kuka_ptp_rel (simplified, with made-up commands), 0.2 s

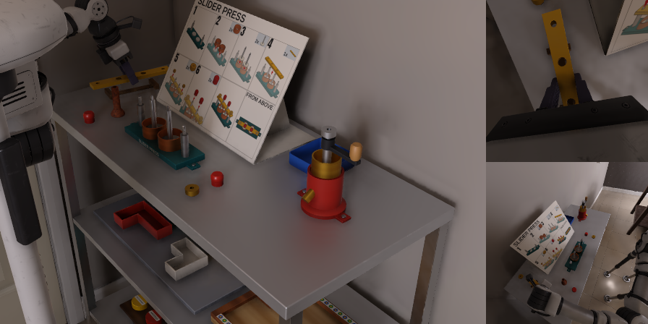R joints -76 80 71 87 95 87 14, 781 295 44, 34 -15 -93, -38 -93 1, 29. Torso joints 594. Base. Camera -301 -924 745, 68 52 -52, 61 -79 -1

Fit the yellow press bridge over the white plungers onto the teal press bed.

PTP_REL {A1 -1.17, A2 2.77, A3 -1.31, A4 6.45, A5 0.08, A6 2.15, A7 -13.61}
GRIP(0.0)
